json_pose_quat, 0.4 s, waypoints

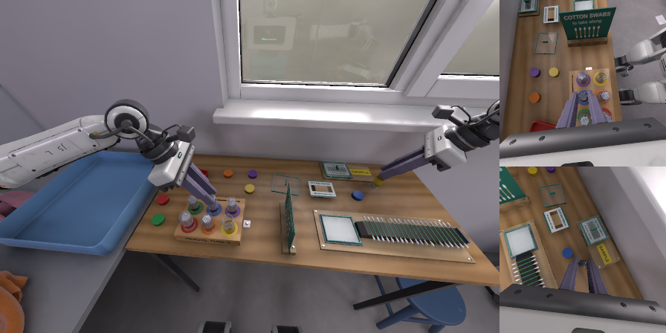R 542 -416 105, 24 35 -91, 83 -55 0, 21. L 424 128 106, 2 -42 -91, -100 -4 0, 23. Base. Camera 152 4 490, 72 3 -70, 5 -100 0
{"right": {"position": [0.542, -0.416, 0.105], "rotation": [0.100, -0.860, -0.462, -0.192], "gripper": 0.021}, "left": {"position": [0.424, 0.128, 0.106], "rotation": [0.150, 0.705, -0.675, 0.155], "gripper": 0.023}, "base": [0.000, 0.000, 0.000]}

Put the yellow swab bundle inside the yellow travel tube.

{"right": {"position": [0.518, -0.347, 0.166], "rotation": [0.108, -0.853, -0.475, -0.189], "gripper": 0.017}, "left": {"position": [0.425, 0.128, 0.110], "gripper": 0.036}}
